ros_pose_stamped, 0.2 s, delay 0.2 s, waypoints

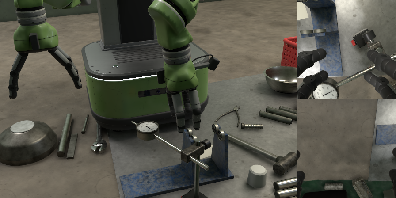R 446 -334 347, 0 0 -100, 0 100 0, 126, tips 18 -74 147, 18 74 147, -18 74 147, -18 -74 147. L 561 -29 265, -2 12 -99, 99 -11 -3, 57, tips 19 36 147, 18 -37 147, -18 -36 146, -18 35 147. Camera 1178 -258 648, -87 20 -45, 25 97 -5
right_pose: {position: {x: 0.4455, y: -0.3344, z: 0.3474}, orientation: {x: -0.001, y: 1.000, z: 0.001, w: 0.001}}
right_gripper: {position: 0.1261}
right_thumb: {thumb_x: 0.0184, thumb_y: -0.0738, thumb_z: 0.1467}
right_index: {index_x: 0.0184, index_y: 0.0737, index_z: 0.1467}
right_middle: {middle_x: -0.0184, middle_y: 0.0737, middle_z: 0.1467}
right_ring: {ring_x: -0.0184, ring_y: -0.0737, ring_z: 0.1467}
left_pose: {position: {x: 0.5613, y: -0.0292, z: 0.2654}, orientation: {x: -0.745, y: -0.664, z: -0.033, w: 0.050}}
left_gripper: {position: 0.0568}
left_thumb: {thumb_x: 0.0186, thumb_y: 0.0362, thumb_z: 0.1469}
left_index: {index_x: 0.0184, index_y: -0.0366, index_z: 0.1468}
left_middle: {middle_x: -0.0184, middle_y: -0.0355, middle_z: 0.1465}
left_ring: {ring_x: -0.0184, ring_y: 0.0355, ring_z: 0.1466}

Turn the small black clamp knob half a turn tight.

right_pose: {position: {x: 0.4448, y: -0.3343, z: 0.3480}, orientation: {x: -0.001, y: 1.000, z: 0.000, w: 0.000}}
left_pose: {position: {x: 0.5761, y: -0.0062, z: 0.2630}, orientation: {x: -0.695, y: -0.718, z: -0.002, w: 0.045}}
left_gripper: {position: 0.0569}
left_thumb: {thumb_x: 0.0188, thumb_y: 0.0373, thumb_z: 0.1468}
left_index: {index_x: 0.0184, index_y: -0.0364, index_z: 0.1468}
left_middle: {middle_x: -0.0184, middle_y: -0.0358, middle_z: 0.1465}
